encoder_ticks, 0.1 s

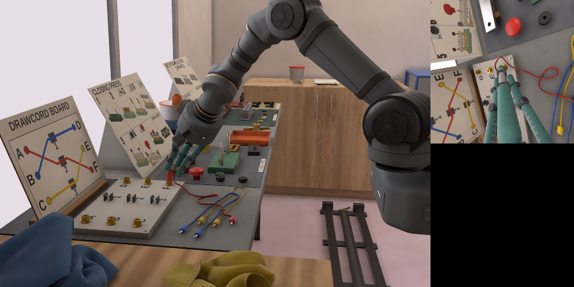R joints -61 91 44 93 -37 8 64, 635 -173 75, 48 -36 -80, -82 -50 -27, 25. Torso joints 699. Base. Camera 297 1024 457, 18 -95 -25, -98 -19 0
1357,3078,2551,3107,1632,2143,2781,25,699,0,0,2048

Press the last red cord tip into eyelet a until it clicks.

1382,3054,2537,3125,1648,2142,2769,25,699,0,0,2048
